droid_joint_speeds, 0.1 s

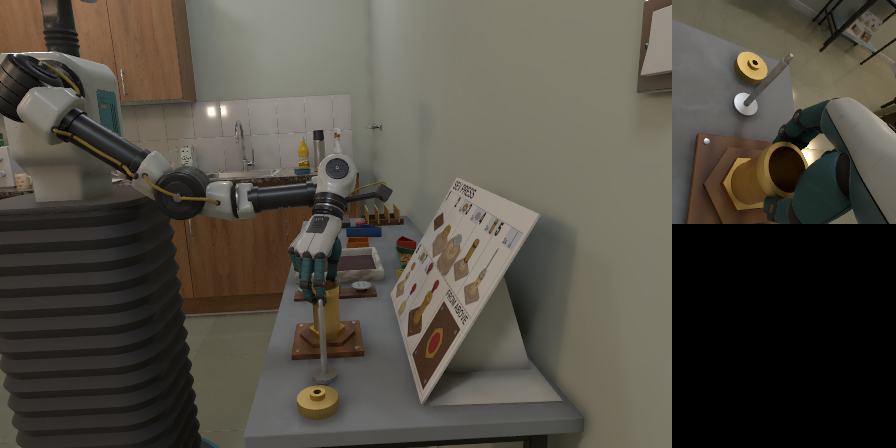R joints 47 -5 46 -38 -110 113, 546 -286 97, 0 -1 -100, -45 -90 1, 40, tips 10 18 124, 25 73 125, 7 74 125, -10 43 56, -22 42 50. Torso joints 391. Base. Camera 573 -1049 383, 0 98 -21, 100 -1 -5

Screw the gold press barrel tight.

[0.03, 0.01, -0.06, 0.02, 0.02, 0.01, 0.74, 0.017, -0.001, 0.000, 0.000, 0.000, 0.000, 0.000, 0.000, 0.000, 0.000, 0.000, 0.000, 0.000, 0.000, 0.000, 0.000, 0.000, 0.000, 0.00]
